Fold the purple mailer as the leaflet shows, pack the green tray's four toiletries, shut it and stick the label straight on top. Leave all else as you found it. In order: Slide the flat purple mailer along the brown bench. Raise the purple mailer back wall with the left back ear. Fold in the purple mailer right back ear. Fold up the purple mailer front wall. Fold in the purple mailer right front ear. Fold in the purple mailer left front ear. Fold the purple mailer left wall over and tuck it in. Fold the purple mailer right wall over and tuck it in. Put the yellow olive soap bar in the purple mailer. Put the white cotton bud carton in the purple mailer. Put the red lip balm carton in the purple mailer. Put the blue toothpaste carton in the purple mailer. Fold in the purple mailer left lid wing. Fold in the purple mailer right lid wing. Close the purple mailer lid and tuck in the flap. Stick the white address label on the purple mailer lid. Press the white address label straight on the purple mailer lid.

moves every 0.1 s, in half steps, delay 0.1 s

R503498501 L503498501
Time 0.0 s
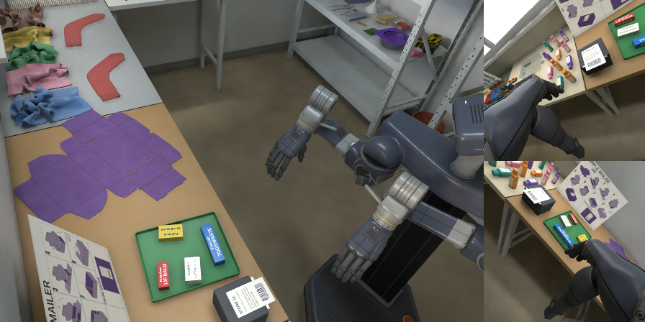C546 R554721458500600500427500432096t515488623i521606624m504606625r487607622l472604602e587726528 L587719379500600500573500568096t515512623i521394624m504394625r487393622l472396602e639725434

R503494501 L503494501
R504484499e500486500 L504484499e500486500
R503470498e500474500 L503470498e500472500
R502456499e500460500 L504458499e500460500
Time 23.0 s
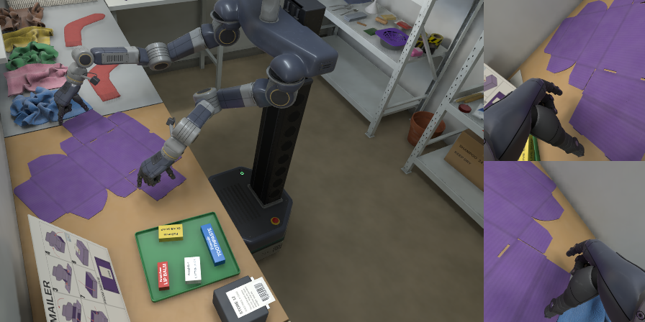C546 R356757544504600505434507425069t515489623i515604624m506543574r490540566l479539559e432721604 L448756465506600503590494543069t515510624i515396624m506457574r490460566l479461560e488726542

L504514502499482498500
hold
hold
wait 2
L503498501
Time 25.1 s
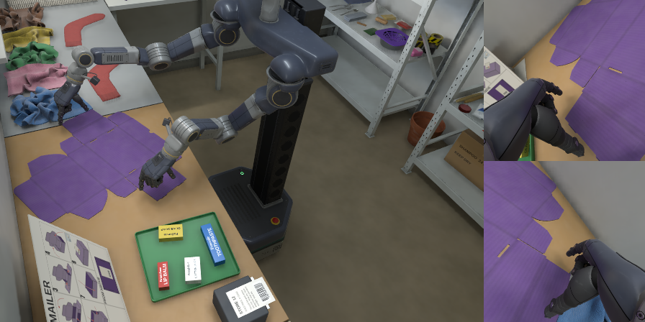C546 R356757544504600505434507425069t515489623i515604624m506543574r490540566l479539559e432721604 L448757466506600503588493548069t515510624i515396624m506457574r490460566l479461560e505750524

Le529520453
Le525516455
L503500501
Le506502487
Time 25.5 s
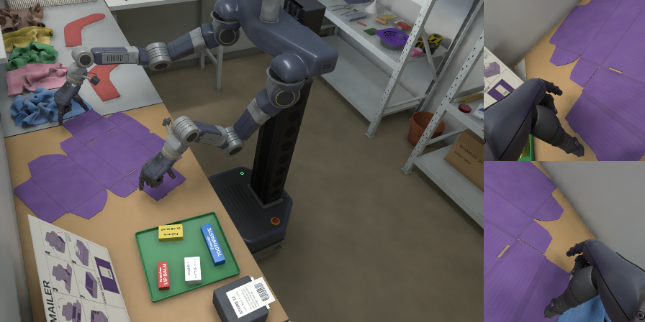C546 R356757544504600505434507425069t515489623i515604624m506543574r490540566l479539559e432721604 L448757466506600503588493548069t515510624i515396624m506457574r490460566l479461560e511753516

hold
hold
hold
hold
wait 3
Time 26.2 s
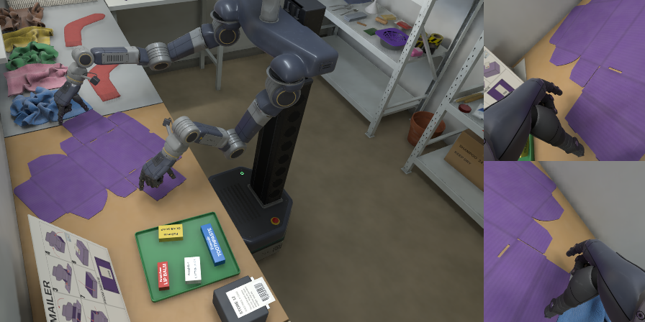C546 R356757544504600505434507425069t515489623i515604624m506543574r490540566l479539559e432721604 L448757466506600503588493548069t515510624i515396624m506457574r490460566l479461560e511754515

R503516501 L503516501
R503532501 L503534501
R504538499 L502538499
R504532499 L502534499
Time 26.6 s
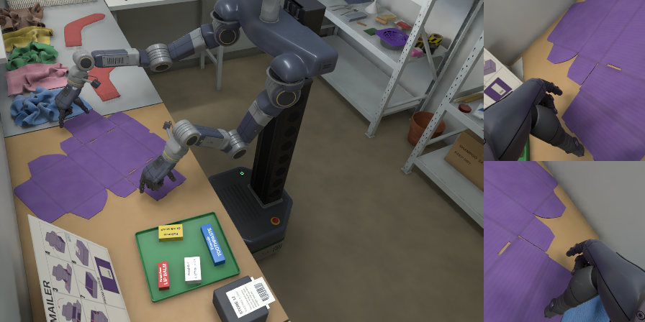C546 R356764544504600505434507425069t515489623i515604624m506543574r490540566l479539559e433723604 L448763466506600503588493548069t515510624i515396624m506457574r490460566l479461560e515755516

R503524501 L503526501
R503516501 L503516501
R503514501 L503512501
R503512501 L503512501
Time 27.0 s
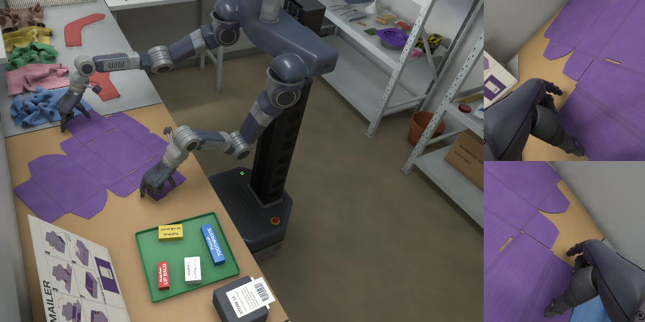C546 R356768544504600505434507425069t515489623i515604624m506543574r490540566l479539559e434725604 L448768466506600503588493548069t515510624i515396624m506457574r490460566l479461560e518757516

R503506501 L502508499
L502502499502500499500
L502502499502500499500
hold
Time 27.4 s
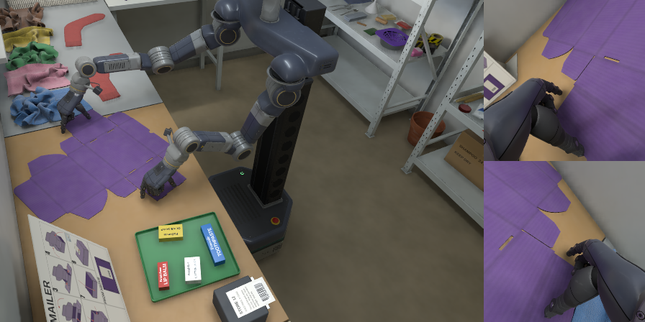C546 R356768544504600505434506425069t515489623i515604624m506543574r490540566l479539559e434725604 L448768466506600503588494548069t515510624i515396624m506457574r490460566l479461560e518757516

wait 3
Ri500499500
Ri500498500 Li500502500
Ri500496501 Li500503501
Ri500495502 Li500505501
Ri500493502 Li500506502
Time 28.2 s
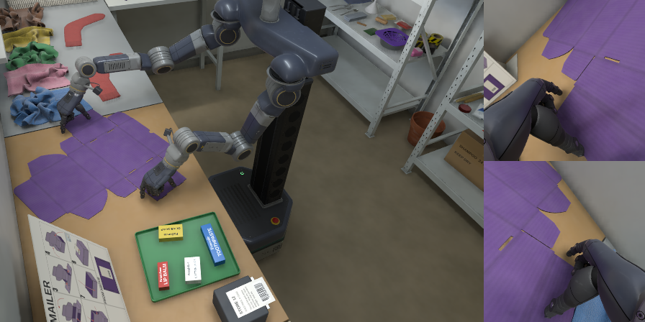C546 R356768543503600504434506425069t515489623i515603624m506543574r490540566l479539559e434725604 L448768466505600503588494548068t515510624i515397624m506457574r490460566l479461560e518757516

Ri501492502 Li500508502
Ri501491502 Li500509502
Ri501491502 Li500510502
Ri501490502 L504504502i500510502
R509506511i501490502 L510504508i500510502
R515506516 L515506512
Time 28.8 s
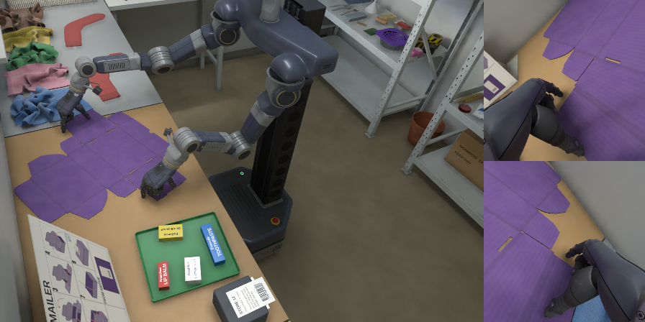C546 R356767544503600504434505425067t515489623i515598625m506543574r490540566l479539559e434726604 L448768466505600503588494548066t515510624i515402625m506457574r490460566l479461560e519757517

R519506518 L517506511501502497500
R522508519 L517508503501506497500
R524508518502502496500i500493502 L511508488502510496500
R527508516 L507508471502514496500i501508502
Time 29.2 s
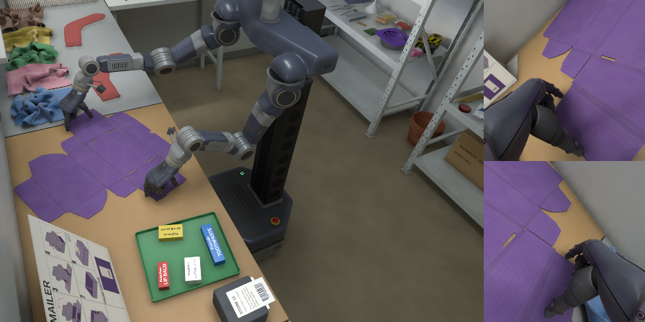C546 R359767547503600504434505425066t515489623i516597626m506543574r490540566l479539559e437730608 L450768467504600502589495545065t515510624i515403626m506457574r490460566l479461560e520758517

R534506519503504498500 L504508459502514496500
R545506521505506497500 L504510455502514496500
R553508523504508495500i501494501 L504510459501512494500i499502500
R559508524502508496500i501496500 L505510468499510496500i498499500
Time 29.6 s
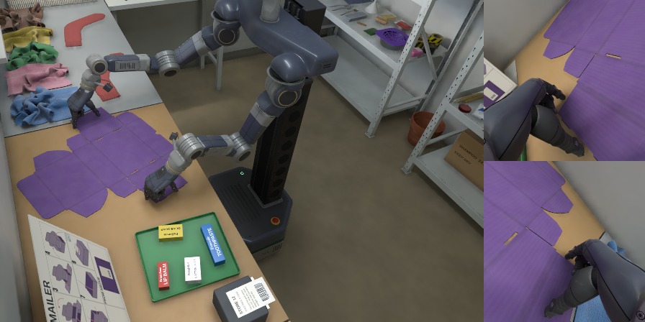C546 R366767551503600504431505428065t515489623i515596626m506543574r490540566l479539559e442737613 L450767459504600502594495535062t515510624i517410628m506457574r490460566l479461560e516756512

R562508526503508498500 L506510480i497498499
R565506527503508498500i501496501e537534528 Li497497499
R565506527504508495500 Li497496499
R562506526504508495500i501494501 L505510497
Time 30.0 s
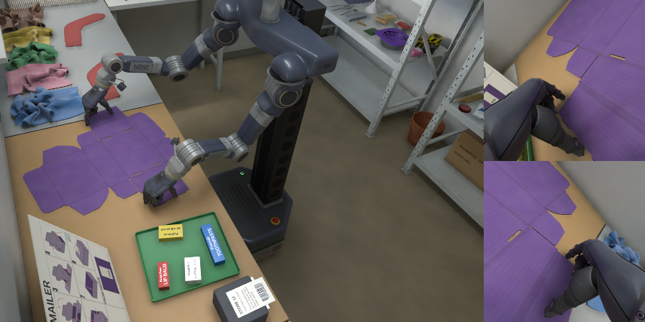C546 R380768557503600504426505433067t515489623i515599626m506543574r490540566l479539559e451746619 L450767456504600502595495531063t515510624i516408627m506457574r490460566l479461560e515755511

R559506524502508496500 Li498496499
R552506521502508496500 Li498496499
R541506516502506496500 Li499495498
R532506512504504495500i502493502
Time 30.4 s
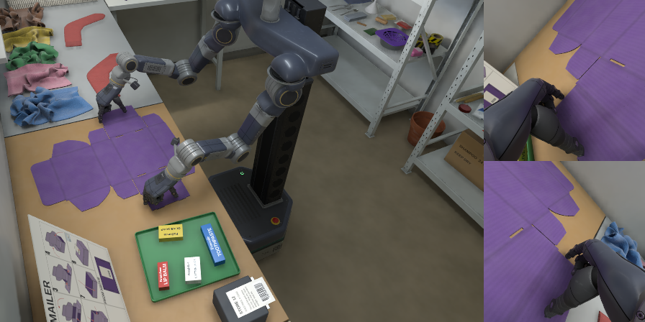C546 R390767561503600503423505437066t515489623i515598625m506543574r490540566l479539559e460751622 L451767456505600502595495531064t515510624i514405627m506457574r490460566l479461560e515755511

R522506507 Li499496499
Ri502491502
Ri501491502 Li500497500
Li500498500
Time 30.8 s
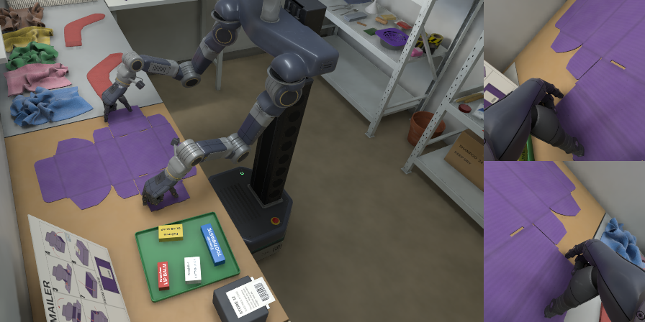C546 R393767562504600504422505438066t515489623i516598626m506543574r490540566l479539559e461752622 L451768456505600501595495532065t515510624i514403626m506457574r490460566l479461560e515755511

hold
Li501499499
Ri501492501 Li501498499
Ri501493501 Li501497499
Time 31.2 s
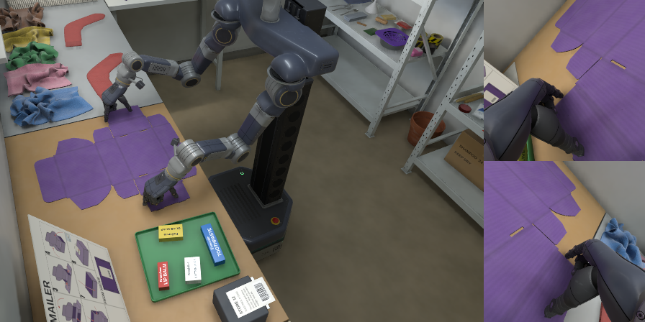C546 R393767562504600504422505438066t515489623i516598626m506543574r490540566l479539559e461752622 L451768456505600501595495532066t515510624i515402626m506457574r490460566l479461560e515755511

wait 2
Li501498500
Ri500492502 Li501499500
B498500500
B496501499
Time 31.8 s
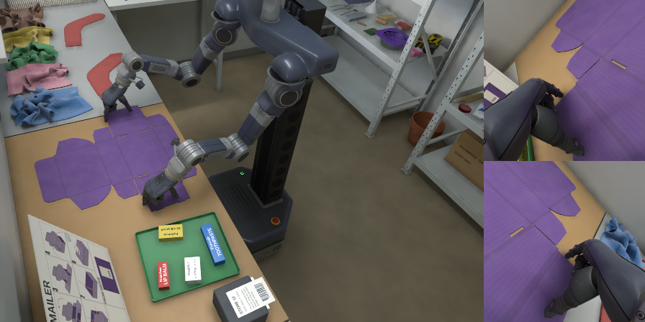C546 R393767562504600504422505438066t515489623i515598626m506543574r490540566l479539559e461752622 L451768456505600501595495532066t515510624i515402626m506457574r490460566l479461560e515755511

B495501499
Ri501492501 Li501501500 B494501499
Ri501493501 B492501499
Li502506502 B491501499
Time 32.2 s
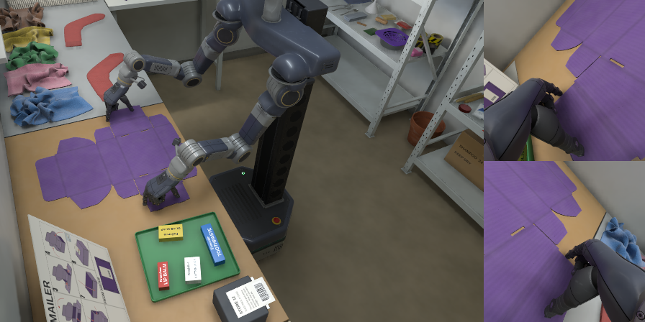C546 R395767563504600504422505438067t515489623i515599625m506543574r490540566l479539559e464752623 L453768457505600501595495532069t515510624i515396624m506457574r490460566l479461560e518755512

Li502508502 B491501499
L504504502i501509503 B491502499
Li501509502 B490502499
Ri501492502 Li501510502 B490502499
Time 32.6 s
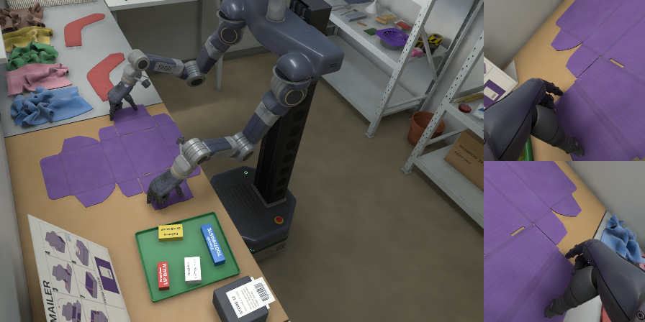C546 R399767565504600503421505438067t515489623i515598626m506543574r490540566l479539559e468752625 L456768458505600501595495531068t515510624i516398625m506457574r490460566l479461560e521755513

B490501499
Ri502491502 Li500509502 B490501499
Li500508502 B490501499
Li500509502 B491502499
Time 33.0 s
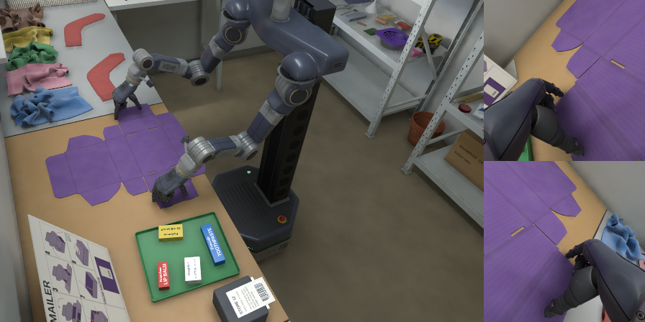C546 R403767567504600503421505439067t515489623i516598626m506543574r490540566l479539559e472752627 L460768461505600501595495531066t515510624i516401626m506457574r490460566l479461560e525755515

Li500509502 B492502499
B493501499
Ri501493501 B495501499
B496501500
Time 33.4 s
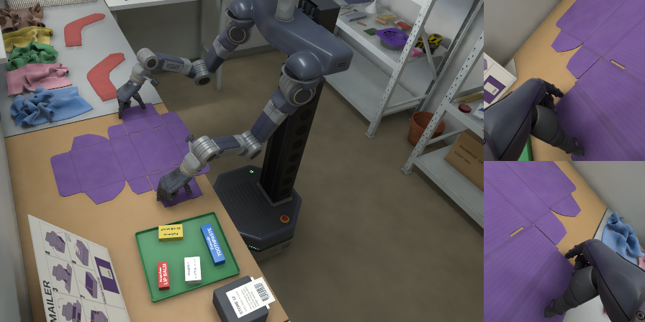C546 R406767568504600504421505439066t515489623i516597626m506543574r490540566l479539559e475752628 L462768462505600501595495531066t515510624i515402626m506457574r490460566l479461560e528755516

Ri500493501 B497500500
Li501507501
B494501499
Ri501491502 Li501506501 B482503497
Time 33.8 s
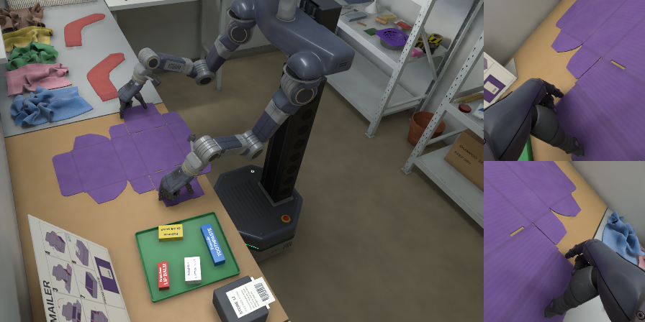C546 R407767569504600503421505439067t515489623i515599625m506543574r490540566l479539559e477752628 L463768462505600501595495531066t515510624i515402626m506457574r490460566l479461560e529755517

B467505496
Li502510502 B460506495
B464506496
Li501509502 B478504497
